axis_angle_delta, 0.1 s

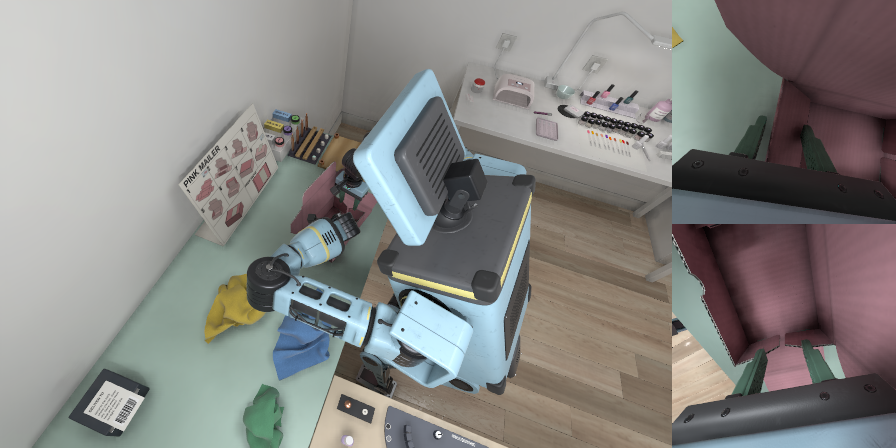R 440 -178 76, 1 1 -100, 100 -4 1, 49. L 453 19 57, 49 -3 -87, -4 -100 1, 48. Base. Camera 145 529 1037, 24 -51 -82, -85 -52 8

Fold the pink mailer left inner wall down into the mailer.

right position: 0.0 -0.2 -1.3; rotation: -0.37 0.92 -0.09 0.8; gripper: 5.1
left position: 0.1 0.8 -0.8; rotation: 0.14 -0.99 0.07 3.0; gripper: 4.8
base: 0.0 0.0 0.0
